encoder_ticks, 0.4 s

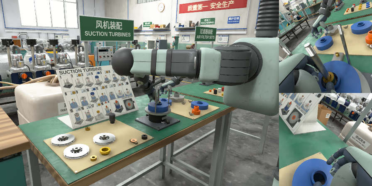R joints 89 34 60 49 19 -37 -63, 652 -227 53, -16 39 -90, 92 40 1, 28, tips 13 12 91, 13 67 92, 5 37 62, -8 34 55. L joints 90 35 79 95 36 -8 -61, 499 8 96, -30 -32 -90, -73 68 0, 9, tips 14 -24 90, 15 -53 92, 5 -38 52, -8 -36 47. Torso joints 743. Base. Camera -164 769 416, 70 -67 -26, -69 -73 1
3064,2438,2728,2606,2263,1632,1333,28,13,12,91,13,67,92,5,37,62,-8,34,55,3073,2444,2948,3134,2454,1959,1352,9,14,-24,90,15,-53,92,5,-38,52,-8,-36,47,743,0,0,2048

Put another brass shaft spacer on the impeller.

3014,2405,2726,2535,2228,1611,1332,28,13,12,91,13,67,92,5,37,62,-8,34,55,3107,2450,2958,3153,2476,1948,1381,13,14,-20,91,15,-56,92,5,-38,52,-8,-36,47,743,0,0,2048
